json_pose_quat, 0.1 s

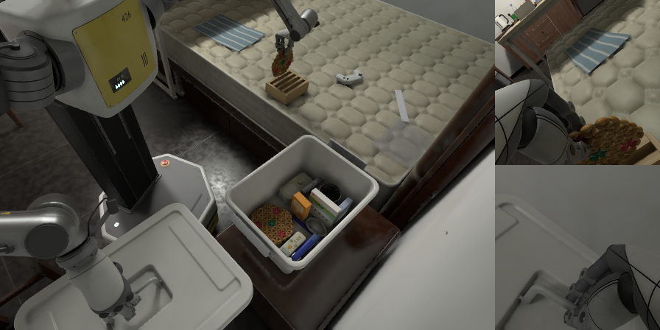R 413 -456 350, 0 0 -100, 89 -45 0, 3, tips 17 40 134, 26 58 135, 7 59 135, -11 47 60. L 329 778 200, -3 1 -100, 91 -41 -3, 3, tips 17 -41 134, 26 -61 135, 7 -61 135, -11 -47 60. Base. Camera 689 -494 993, -24 56 -79, 91 41 1
{"right": {"position": [0.413, -0.456, 0.350], "rotation": [0.001, 0.853, 0.523, -0.001], "gripper": 0.003, "thumb": [0.017, 0.040, 0.134], "index": [0.026, 0.058, 0.135], "middle": [0.007, 0.059, 0.135], "ring": [-0.011, 0.047, 0.060]}, "left": {"position": [0.329, 0.778, 0.200], "rotation": [0.011, -0.839, -0.544, 0.011], "gripper": 0.003, "thumb": [0.017, -0.041, 0.134], "index": [0.026, -0.061, 0.135], "middle": [0.007, -0.061, 0.135], "ring": [-0.011, -0.047, 0.060]}, "base": [0.000, 0.000, 0.000]}

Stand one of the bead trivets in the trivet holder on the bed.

{"right": {"position": [0.413, -0.456, 0.351], "rotation": [0.000, 0.853, 0.523, 0.000], "gripper": 0.000, "thumb": [0.013, 0.058, 0.127], "index": [0.023, 0.047, 0.131], "middle": [0.006, 0.052, 0.132]}, "left": {"position": [0.330, 0.779, 0.161], "rotation": [0.019, -0.835, -0.549, 0.014], "gripper": 0.000, "thumb": [0.018, -0.059, 0.128], "index": [0.024, -0.051, 0.132], "middle": [0.007, -0.054, 0.132], "ring": [-0.011, -0.046, 0.061]}, "base": [0.000, 0.000, 0.001]}
